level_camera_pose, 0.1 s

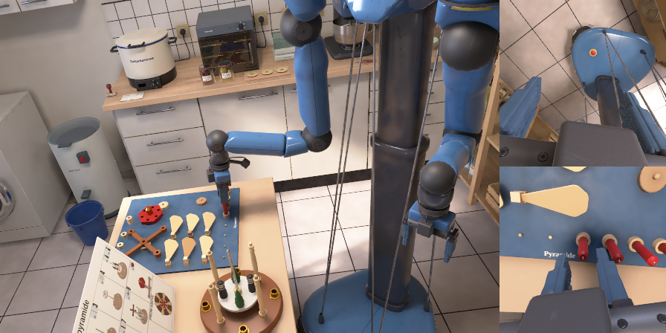R -222 907 1134, -10 99 -2, -26 0 96, 32. L 339 833 746, 0 100 0, -76 0 65, 94. Base. Camera 1008, -8 57 82, 99 14 0
R444727534490599498474500596032 L585708436500600500424500565094 B500500500

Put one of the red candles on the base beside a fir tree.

R444731534490599498474500596032
